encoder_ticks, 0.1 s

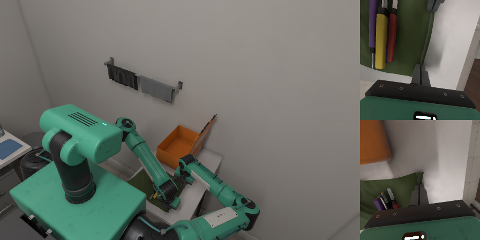R joints 70 32 -91 97 71 -81 65, 563 -116 15, 0 0 -100, 3 -100 0, 2. L joints 81 -2 -112 103 -116 76 -66, 412 -117 17, 20 1 -98, 2 -100 -1, 2. Torso joints 653. Base. Camera -138 -368 1063, 72 33 -61, 49 -87 10
2842,2410,1013,3154,2854,1131,2792,2,2974,2026,773,3226,733,2913,1295,2,653,0,0,2048

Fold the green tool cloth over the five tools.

2846,2425,1006,3165,2852,1138,2796,3,2972,2014,775,3213,738,2913,1287,2,653,0,0,2048
